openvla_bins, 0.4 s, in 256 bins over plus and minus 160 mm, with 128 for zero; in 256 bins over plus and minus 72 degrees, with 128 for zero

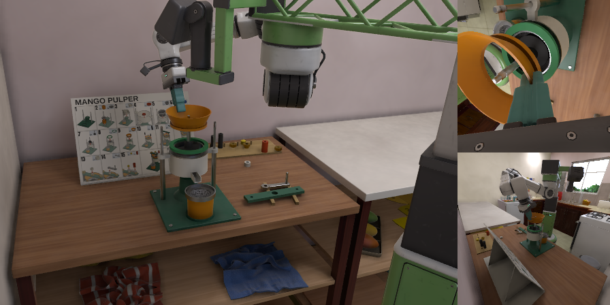R -153 -138 1352, 19 98 1, -48 8 87, 2. Base. Camera 703, 4 -92 -40

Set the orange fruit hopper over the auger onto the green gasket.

127 165 144 128 128 128 0 128 128 128
